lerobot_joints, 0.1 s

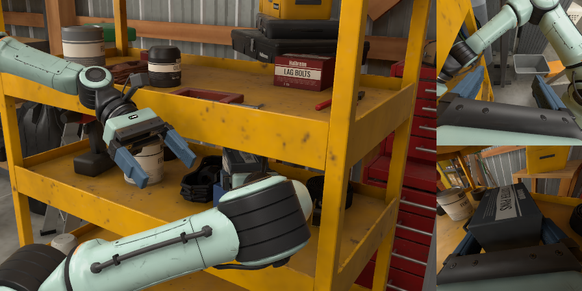R joints -116 -43 -108 107 70 14 38, 497 -160 96, 72 66 -21, 67 -74 0, 94. L joints 17 19 68 115 22 31 102, 208 -173 211, -12 -87 -49, -98 17 -7, 94. Torso joints 255. Camera -340 -656 504, 78 53 -33, 57 -82 1
{"right_j1.pos": -115.8, "right_j2.pos": -42.9, "right_j3.pos": -108.1, "right_j4.pos": 107.1, "right_j5.pos": 70.1, "right_j6.pos": 14.3, "right_j7.pos": 37.5, "right_grip.pos": 100, "left_j1.pos": 17.3, "left_j2.pos": 18.6, "left_j3.pos": 68.2, "left_j4.pos": 115.2, "left_j5.pos": 22.1, "left_j6.pos": 31.1, "left_j7.pos": 101.5, "left_grip.pos": 100, "t1.pos": 254.7}

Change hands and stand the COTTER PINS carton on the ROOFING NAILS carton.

{"right_j1.pos": -110.4, "right_j2.pos": -42.3, "right_j3.pos": -105.5, "right_j4.pos": 109.8, "right_j5.pos": 70.2, "right_j6.pos": 16.8, "right_j7.pos": 36.7, "right_grip.pos": 100, "left_j1.pos": 17.3, "left_j2.pos": 18.6, "left_j3.pos": 68.2, "left_j4.pos": 115.3, "left_j5.pos": 22.1, "left_j6.pos": 31.1, "left_j7.pos": 101.6, "left_grip.pos": 100, "t1.pos": 254.7}
